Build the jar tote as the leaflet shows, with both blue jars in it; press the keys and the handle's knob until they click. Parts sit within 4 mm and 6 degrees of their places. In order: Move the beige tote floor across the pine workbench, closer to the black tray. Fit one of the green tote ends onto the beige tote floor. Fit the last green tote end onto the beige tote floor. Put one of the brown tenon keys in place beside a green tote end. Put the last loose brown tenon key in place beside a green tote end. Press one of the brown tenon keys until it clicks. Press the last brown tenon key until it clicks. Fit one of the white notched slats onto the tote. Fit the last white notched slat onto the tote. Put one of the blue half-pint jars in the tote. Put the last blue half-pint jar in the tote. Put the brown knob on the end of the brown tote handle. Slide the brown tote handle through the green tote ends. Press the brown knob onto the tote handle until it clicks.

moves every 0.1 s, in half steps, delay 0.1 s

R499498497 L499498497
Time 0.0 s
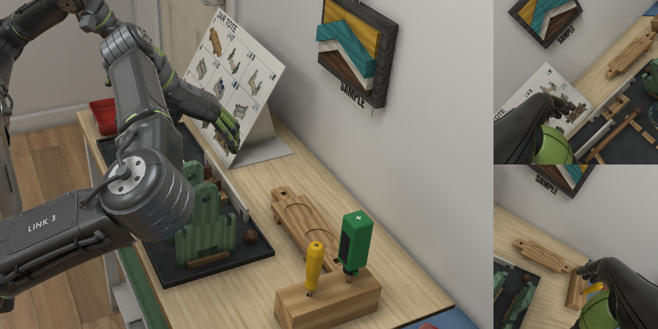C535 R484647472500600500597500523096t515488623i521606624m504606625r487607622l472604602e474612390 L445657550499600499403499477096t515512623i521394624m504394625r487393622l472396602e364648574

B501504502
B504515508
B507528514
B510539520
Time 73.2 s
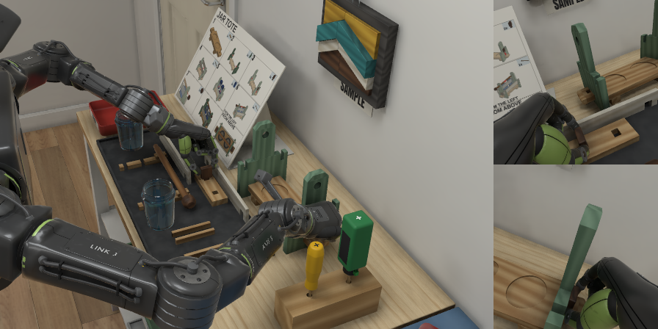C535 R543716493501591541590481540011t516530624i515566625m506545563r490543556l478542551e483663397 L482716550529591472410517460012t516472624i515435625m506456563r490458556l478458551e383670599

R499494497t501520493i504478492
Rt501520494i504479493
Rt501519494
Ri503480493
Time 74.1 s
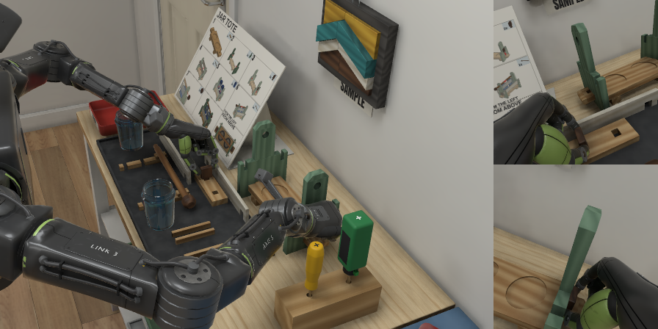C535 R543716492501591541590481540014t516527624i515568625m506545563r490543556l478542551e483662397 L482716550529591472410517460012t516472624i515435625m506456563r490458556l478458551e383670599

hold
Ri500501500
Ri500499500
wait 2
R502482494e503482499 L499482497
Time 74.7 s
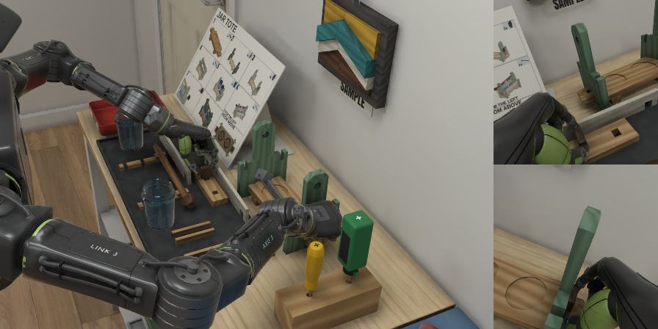C535 R544716492501591541590481539019t516524624i516570625m506545563r490543556l478542551e483662397 L482716550529591472410517460012t516472624i515435625m506456563r490458556l478458551e383670599

R503462491 L499464497
R504450487t500498500m500499503r500499502l500499502 L501446498
R501448484i500501500m500499507r500497504l500499503 L505436497502498501500
R489450477500504494500t499499500i499501500m500498507r500498506l501498505 L523438499504496501500t501480494i503518494r500499500
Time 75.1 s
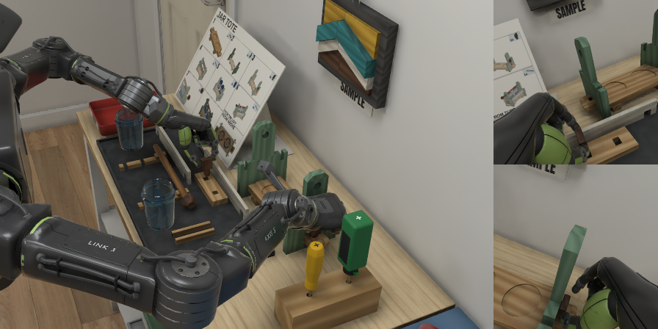C535 R545708490501591541590481539019t516523624i516570625m506544565r490542557l478541552e483658396 L482708550530591473410517460012t516472624i515435625m506456563r490458556l478458551e383668600

R470454469501506485500m500500506r500499503l500499503 L546446501504494501500e556484491
R449462458501506484500m500500505r500500502l501498503 L571466502504490501500e576496481
R433468448503506484500m500500502r500500502l501499503 L587486504504488501500e585504473
R421482445506502487500m500501502r500499503 L591498505500492500500
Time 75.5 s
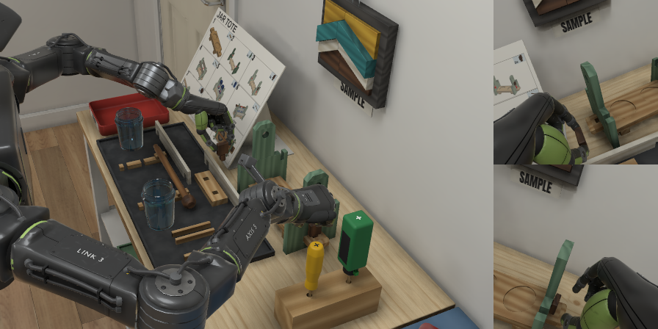C535 R537699483512590541589472535020t515522624i515571625m507543573r490540562l479539557e480656386 L494699551530593477412517455012t515472624i515435625m506456563r490457556l478458551e394665598

R416490447508496488500r500500502l500500502 L587500505496498499500
R418496456509492490500r500500502 L566502503495500496500
R423498466511490493500l500500501 L546504501495502496500
R440500478510490495500e463502460 L525514496
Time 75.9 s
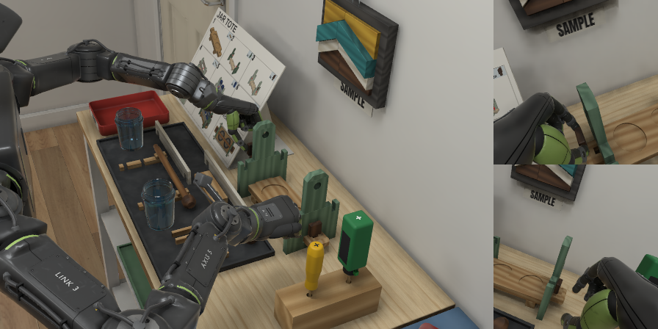C535 R521697473519586547586462535020t515522624i515571625m507544574r490540565l479539559e469659369 L511700552531592475413516453012t515472624i515435625m506456563r490457556l478458551e407667592

R459500489507492498500 L509524492499500497500
R480500496504496499500 L503530491
R492500499502498501500 L503526492
L502514494
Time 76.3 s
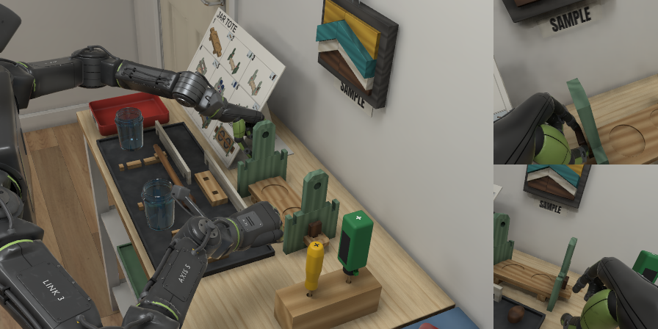C535 R514698471518583552583459537020t515522624i515571625m507544574r490540566l479539560e463659363 L514705550531591474413516454012t515472624i515435625m506456563r490457556l478458551e410670590

hold
hold
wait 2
L497498501
R499498502 L497498503
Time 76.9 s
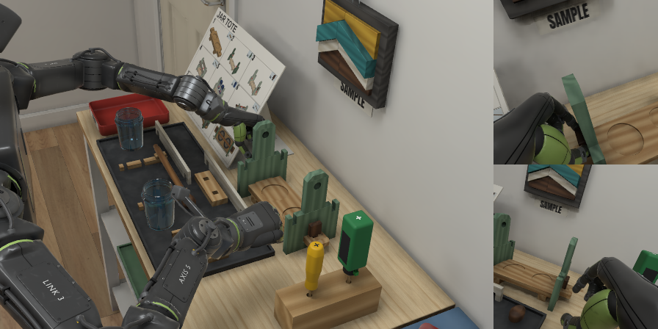C535 R514698471518583552583459537020t515522624i515571625m507544574r490540566l479539560e463659363 L514706549532591474413517454012t515472624i515435625m506456563r490457556l478458551e410671590

hold
hold
hold
Rt500505500i500495500 L499502497
L501508496502500501500
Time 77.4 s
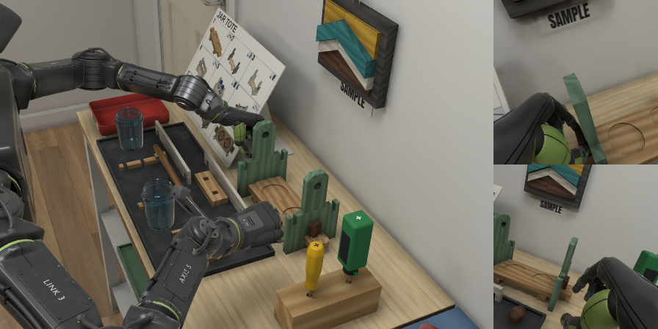C535 R514698471518583552583459537020t515522624i515571625m507544574r490540566l479539560e463659363 L514706550532591474413517454012t515472624i515435625m506456563r490457556l478458551e410671590

Rt500505500i500495500 L501510496
Rt500505500i500495500 L499510497
Rt500504500i500495500 L498508499
Rt500504500i501494500 L498508499
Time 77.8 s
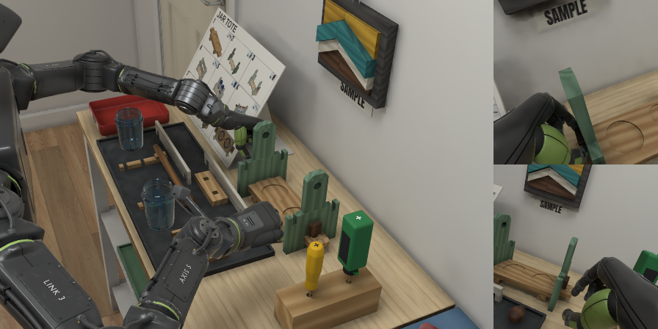C535 R514698471518583552583459537010t515529624i515564626m507544574r490540566l479539560e463659363 L514709549531592474413517454012t515472624i515435625m506456563r490457556l478458551e411672589

Rt500504500i501494500 L498508499
Rt500504500i501494500 L498508499
Rt499505500i500494500 L497504501
Rt499505500i500494500 L497502501
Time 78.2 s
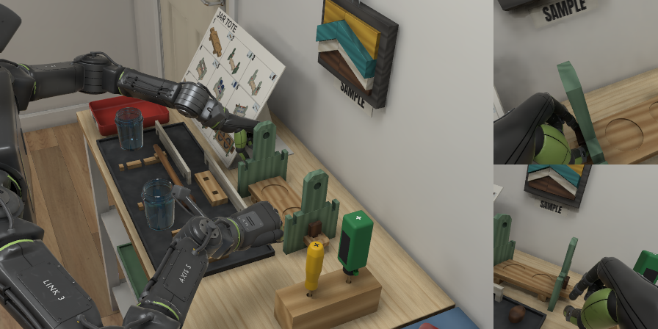C535 R514698471518583552583459537001t515534625i516557626m507544574r490540566l479539560e463659363 L514710549531591474413517454012t515472624i515435625m506456563r490457556l478458551e411673589

Rt500505500i501495500
Rt500505500
R501498503t500505500 Lt503476492i504521493
R517500512497502503500t501507497i501491497m500500499 L498506499t504470489i505527490
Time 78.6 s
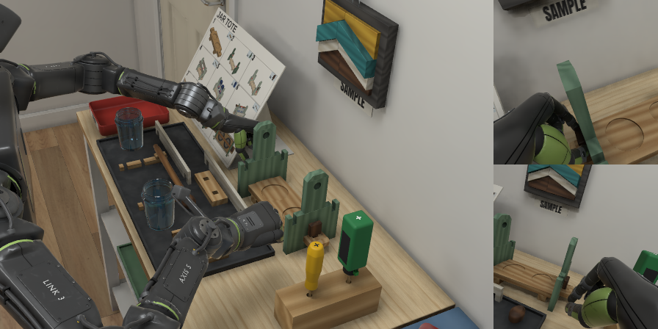C535 R514698471518583552583459537000t515539625i517552626m507544574r490540566l479539560e463659363 L514710549531591474413517454012t515472624i515435625m506456563r490457556l478458551e411673589

R537500523493502508500t502518493i503481492m500500497r500501498l500500498 L498510499t503470488i504528489
R565500532489502515500t504527486i506471485r500500497l501500497 L499512502t503469488i502529488e500498500
R587498537487502521500t504530485i506470483m500500497r500500497 L500514500i496530487
R592502545486500525500m500500497r500500497l501501497 L498516499
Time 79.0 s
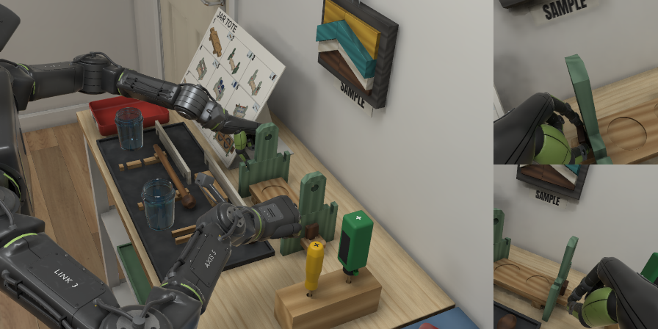C535 R524698476511588547587469538000t514542624i517550625m507544571r490540563l479539557e470657370 L514712549531591474413517454011t515471624i517434626m506456563r490457556l478458551e411673589

R587510554486496525500m500500497r500500497 L497514501
R577516559487494525500m500500497r500500497l500500498 L497516503
R565522557488496523500m500500497r500500497l500500498 L497518503t504471488i502530487
R542528545491498516500m500500497l500500498
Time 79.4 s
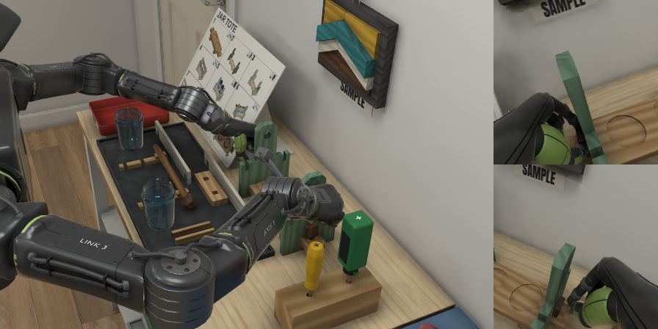C535 R542701487492592538590490543000t512542623i517549625m507544567r491540560l479540554e482651390 L514713549532591474413517454011t516471624i518434626m506456563r490457556l478458551e410674589

R518528529494498511500m500500497r500501498l500501498
R502526513m500500497l500501498 L496512499
R495520509m500501498r499501499
R494512504r499501499l500501499
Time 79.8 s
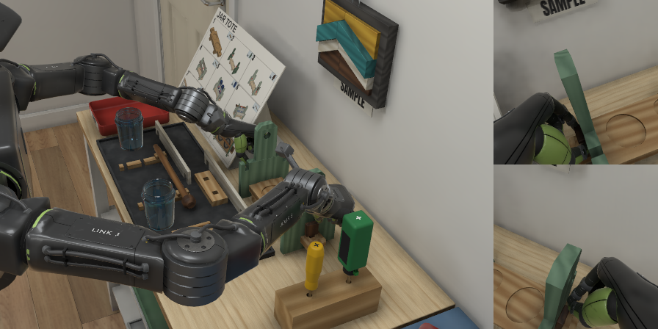C535 R545707493485593534589498545000t512543623i517549625m507544564r491541557l479541552e486653403 L514714549532591474413517454011t517470624i515434625m506456563r490457556l478458551e410674589

hold
Rr500501499
Rr500501499
Rt507527486
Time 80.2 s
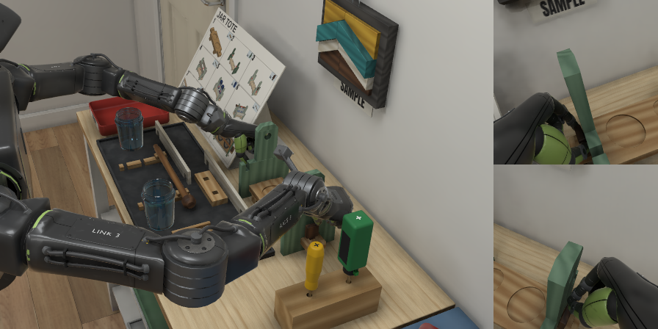C535 R545708493485593534589498545000t512543623i517549625m507545563r490542556l478541551e486654403 L514713549532591474413517454010t517470623i515434625m506456563r490457556l478458551e410674589

R494500498500502500500t506520491i504479489m500499502r500500501l500499501
R489500494498504499500t504506498i501495497m500500506r500499503l500499503
R487498494499506497500t503495501i499506500m500499510r500498508l501498507 Lt501472489
R487500494t502495501i499506500m500499508r500499505e496488486
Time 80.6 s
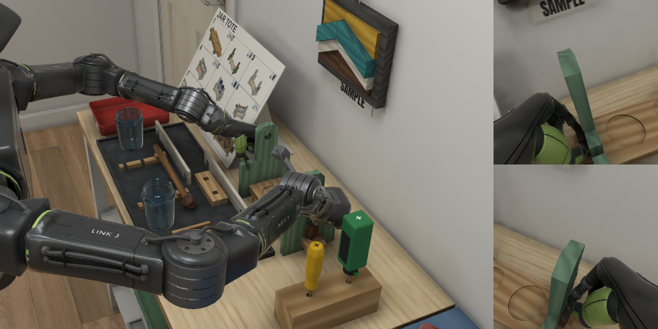C535 R544708492487593534590498543000t513542623i517552625m507544567r490541559l478540553e486654402 L514713549532591474413517454010t517470623i515434625m506456563r490457556l478458551e410674589

R489504496499502497500m500499505
R488506498498502499500t501496501r500500502l500500502
R492506499t501495501l500500502
Rt501493501r500500502
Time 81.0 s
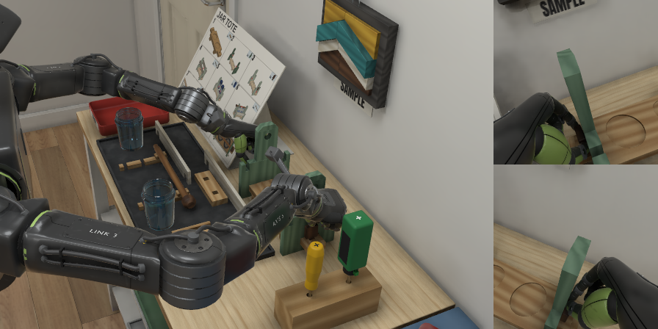C535 R542708491489593534591496541000t515541623i516556625m507543574r490541564l479539559e485652400 L514713549532591474413517454010t517470623i515434625m506456563r490457556l478458551e410674589

Rt500492502r500500502 Lt500472489
hold
Rt499498501i500498500
R496508501t500503499i501494498m500500498r500500498l500500498 L497514503
R496510501t499497501i500501500m499500500r500499500l501500500 L497516503
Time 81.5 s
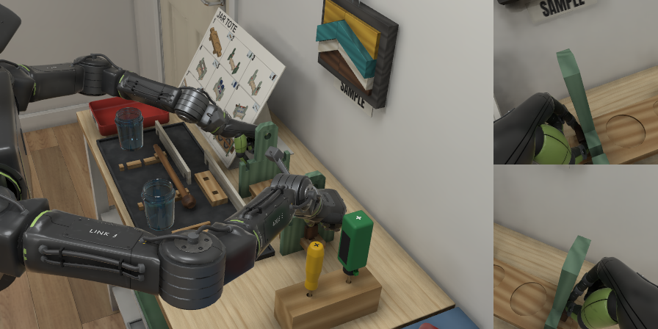C535 R542708491489593534591496541000t516540623i516556625m507543574r490540566l479539560e485652400 L514713549532591474413517454010t517470623i515434625m506456563r490457556l478458551e410674589

R497512501t499496501r500500501
R497514501t499495502m500500501r500500501l500500501 L497518503
R497516501t499494502
R497516501t498493502 L497518503
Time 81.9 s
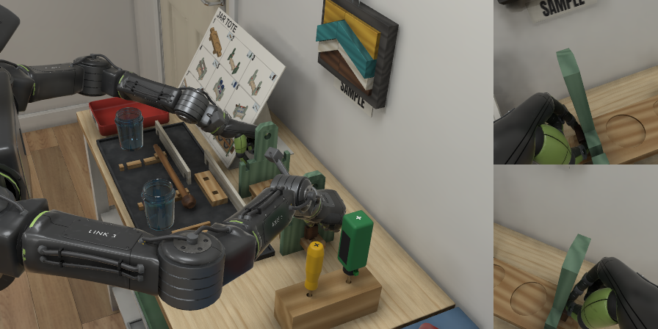C535 R542709491489593534591496541000t516540623i516557625m506543574r490540566l479539560e485652400 L514714549532591474413518454010t517470623i515434625m506456563r490457556l478458551e411674589

R497516501t498492502
hold
Rt498492502
R496514501t498491502
Rt497491502 Lt499473490
R496516501t497490502 L497518503
Rt497490503
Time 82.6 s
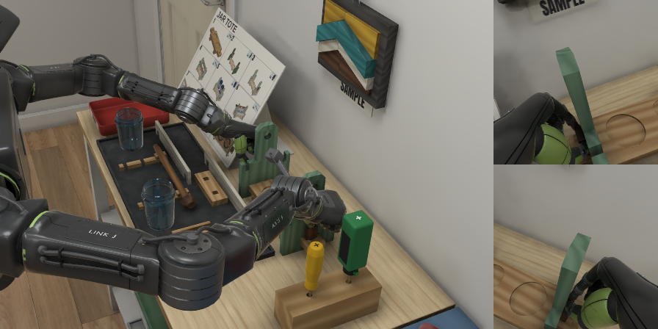C535 R542709491489593534591496541000t516539623i516557625m506543574r490540566l479539560e485653401 L514714549532591474413517454010t517470623i515434625m506456563r490457556l478458551e411675588

R496518501t497489503 L495518503
R496520501 L497518503
Rt497489502 L497518503
R494522500t497489502
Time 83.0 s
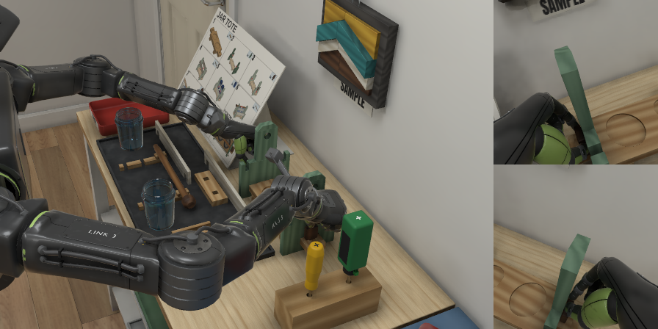C535 R543709491489593534591496541000t515539624i516557625m506543574r490540566l479539560e485653401 L514714549532591474413518454011t516470624i515434625m506456563r490457556l478458551e410675588

Rt497488502
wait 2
R496516501t497487502 L497512501
R496510501 L497506501
R497504501500500500500t497487503 L498500499500500500500
R496498499 L498496499
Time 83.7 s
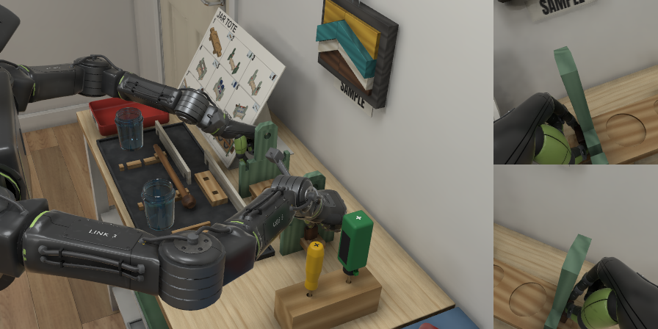C535 R543709491489593534591496541000t515537624i516557625m506543574r490540566l479539560e485653401 L515714549532591474413517454011t516470624i515434625m506456563r490457556l478458551e411675588

R497490495 L496496501501500498500
R497480489
R484470478t499500500
R466468468t502508498
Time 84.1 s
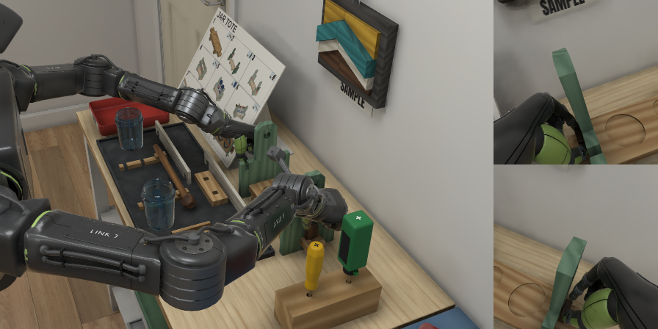C535 R543707491489593534591496541009t513526627i516557625m506543574r490540566l479539560e485652399 L514714549532591474413517454011t515471624i515434625m506456563r490457556l478458551e410675589

R448470460501500496500t502510498
R437472456504500495500e472484432 L498498499t500472489i506531486m500499500
R433478455508498490500t501504499
R435484460510498482500
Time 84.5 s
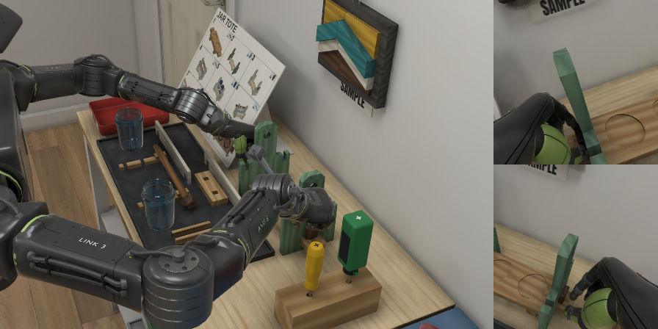C535 R533701482491593535591493540000t514535625i516557625m506543574r490540566l479539560e481648387 L514714549532591474413517454011t515471624i515434625m506455563r490457556l478458551e410675589

R440490465514498477500
R444490471514498475500
R450492473514498477500
R453492476514498477500
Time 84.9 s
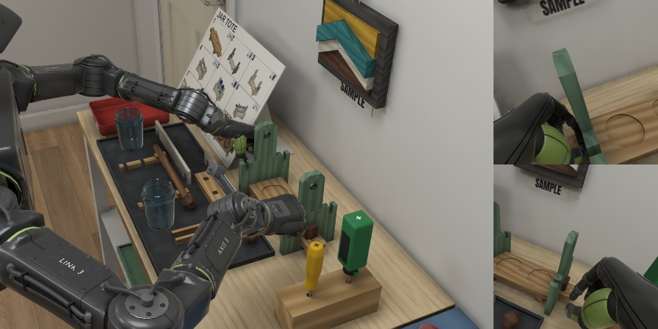C535 R522699475506590544588475539000t515537624i516557625m506543574r490540566l479539560e471652372 L514714549532591474413518454011t515471624i515434625m506455563r490457556l478458551e410675589

R463494479510498482500
R473496485508500488500
R485496493504500493500
R494498500
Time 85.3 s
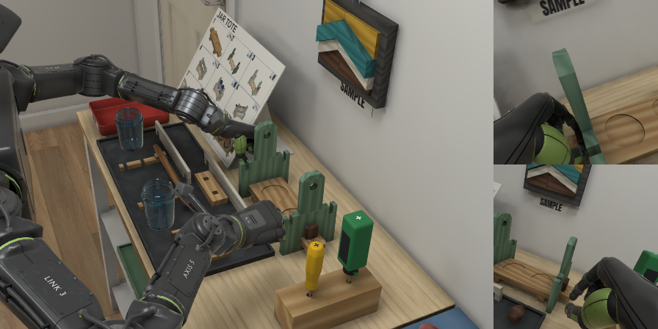C535 R514697471517584552584460537000t515537624i516557625m506543574r490540566l479539560e464657363 L514714549532591474413518454011t515471624i515434625m506455563r490457556l478458551e410675589

hold
hold
Lt500478493i504524491
Lt500492498i501508498
Lt500501500i500499500
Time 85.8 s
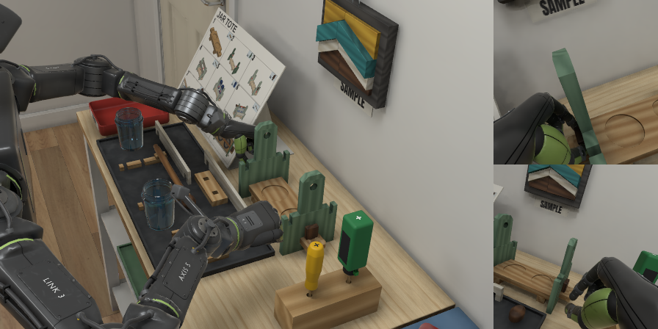C535 R514697471518584552583459537000t515537624i516557625m506543574r490540566l479539560e463658363 L514714549532591474413517454012t515471624i515434625m506455563r490457556l478458551e410675589

Lt500503500i500497500
Lt500505500i500496500
hold
Lt500503500m500500501r500500501l500500501
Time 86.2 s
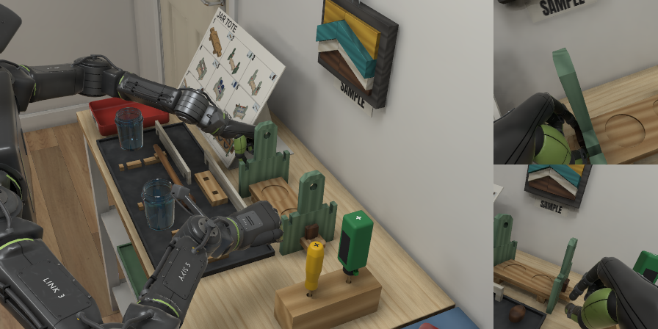C535 R514697471518584552583459537000t515537624i516557625m506543574r490540566l479539560e463658363 L514714549532591474413518454018t515475624i515430625m506455563r490457556l478458551e410675589

Lt500502500m500501505r500503503l500502504
Lm500502507r500502506l500501503
Lm500502508r500500504l501502505
Lm500500506r500500503l500500503
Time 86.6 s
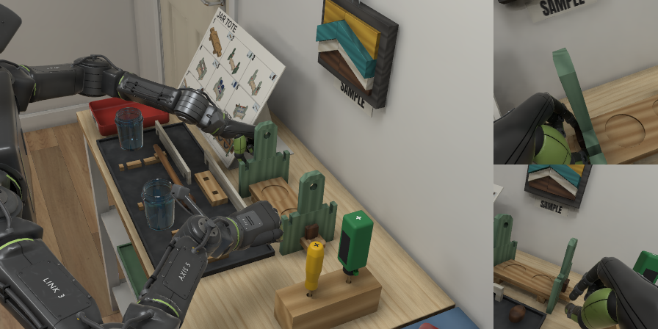C535 R514697471518584552583459537000t515537624i516557625m506543574r490540566l479539560e463658363 L514714549532591474413518454020t514477624i515428625m506456569r490459561l478459554e410675589

Lm500500502r500500502l500500502
Lm500500502r500500502l500500502
L497494501m500500502r500500502
L497482503r500500502
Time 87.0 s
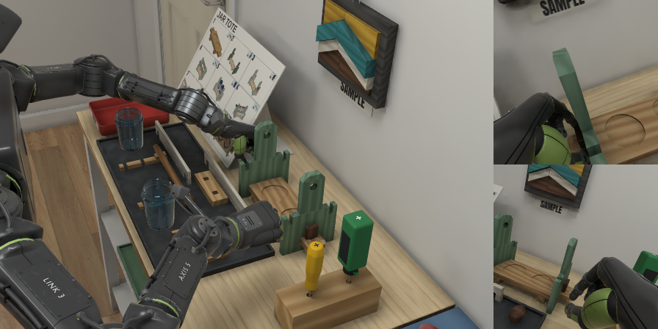C535 R514697471518584552583459537000t515537624i516557625m506543574r490540566l479539560e463658363 L514714549532591474413518454020t514477624i515428625m506457573r490459563l478460558e410675589

L494466506l501500501
L493458508r500501501
L489456507501500503500r500501501l501501501
L474466502503502505500e492474512
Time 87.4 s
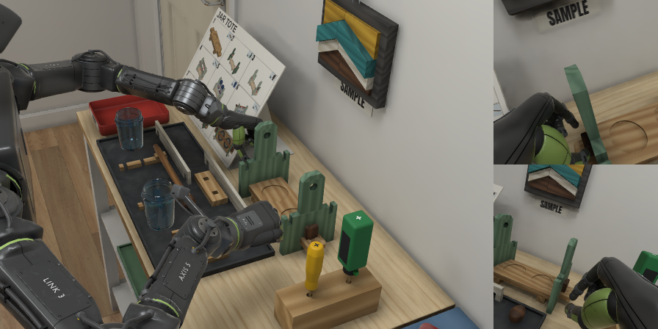C535 R514697471518584552583459537000t515537624i516557625m506543574r490540566l479539560e463658363 L514707550532591474413518454020t514478624i515428625m506457574r490460565l479460559e409672590

L453476497503502509500e484472516
L432480490505500516500
L420480482508502520500
L420484474513504519500
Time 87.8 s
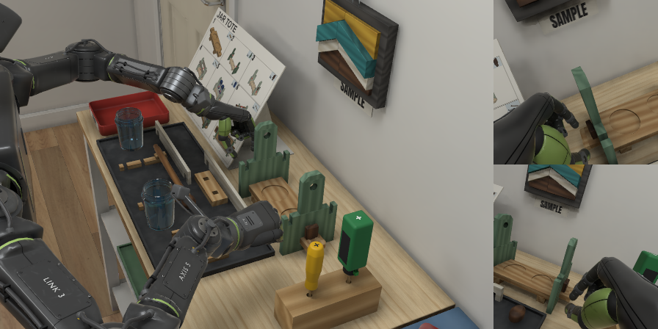C535 R514697471518584552583459537000t515537624i516557625m506543574r490540566l479539560e463658363 L502702549524594477411512455020t514478624i515428625m506457574r490460566l479461560e406667593

L428490468517506518500
L449494475515506513500
L472496484510504509500
L487498494504502506500
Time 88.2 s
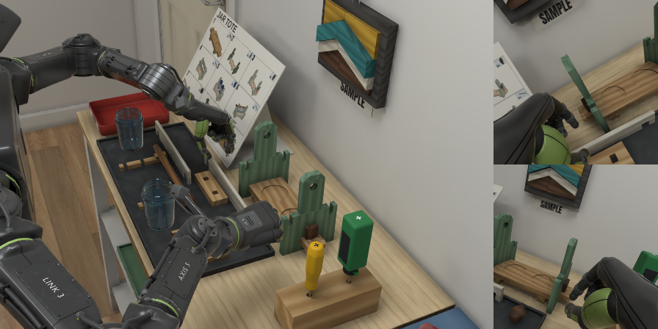C535 R514697471518584552583459537000t515537624i516557625m506543574r490540566l479539560e463658363 L489700544513598486409507459020t514478624i515428625m506457574r490460566l479461560e405664594

hold
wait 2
Lt500501501i500499501
Lt500508502i501490502m499499509
Lt500520502i501479501m498486534
